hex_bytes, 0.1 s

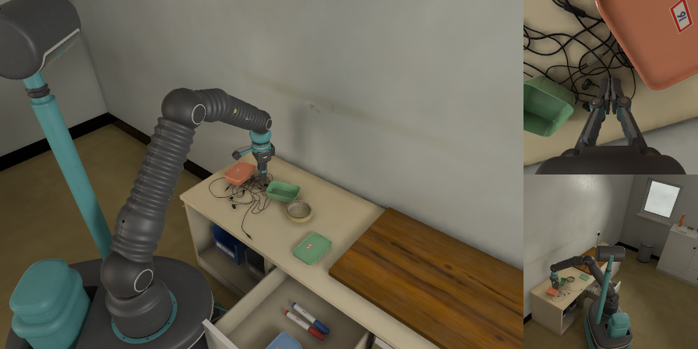R -34 858 1103, 0 100 0, -36 0 93, 1. Camera 1282, -3 61 79, 100 4 0

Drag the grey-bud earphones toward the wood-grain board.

7C58047FB8007FE8BBFFF
